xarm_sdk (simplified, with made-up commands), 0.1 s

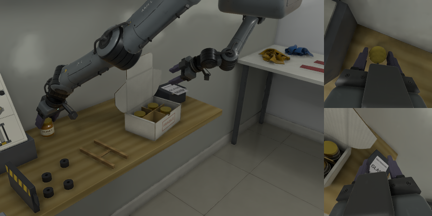R 402 -210 155, 82 0 -57, 40 -71 58, 54. L 681 289 60, 55 -1 -84, -1 -100 0, 56. Base. Camera -240 935 660, 46 -76 -46, -85 -53 3
right.set_servo_cartesian([402.2, -209.5, 154.9, 134.5, -35.5, 60.0])
right.set_gripper_position(493)
left.set_servo_cartesian([680.6, 289.0, 60.5, 179.9, -33.2, -0.4])
left.set_gripper_position(510)
base.move(0.0, 0.0, 0.0)

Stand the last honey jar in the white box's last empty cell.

right.set_servo_cartesian([402.5, -209.6, 155.0, 134.5, -35.5, 60.0])
left.set_servo_cartesian([680.9, 288.9, 60.6, 180.0, -33.2, -0.4])
left.set_gripper_position(408)
base.move(-0.1, -0.1, 0.0)
